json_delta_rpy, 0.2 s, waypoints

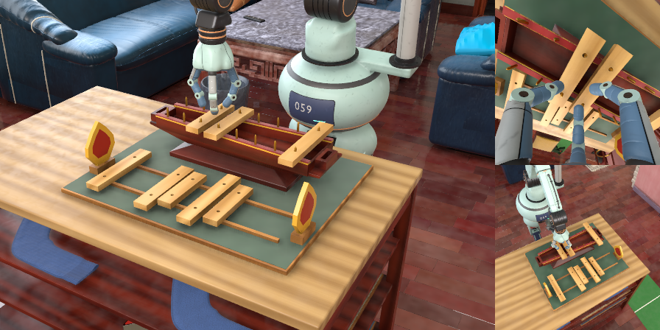R 493 -46 155, 0 1 -100, -1 100 1, 43, tips 0 -32 147, 23 16 145, -23 16 145. Base. Camera 1544 682 711, -75 -45 -49, -52 85 1

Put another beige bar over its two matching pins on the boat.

{"arm": {"position": {"x": 41.7, "y": 25.5, "z": 1.6}, "rotation": {"roll": 1.8, "pitch": 0.0, "yaw": 0.0}, "grip": 0.33, "thumb": {"thumb_x": 0.0, "thumb_y": 0.2, "thumb_z": 0.1}, "index": {"index_x": 3.5, "index_y": 0.0, "index_z": 1.5}, "middle": {"middle_x": -2.9, "middle_y": 0.5, "middle_z": 0.6}}}
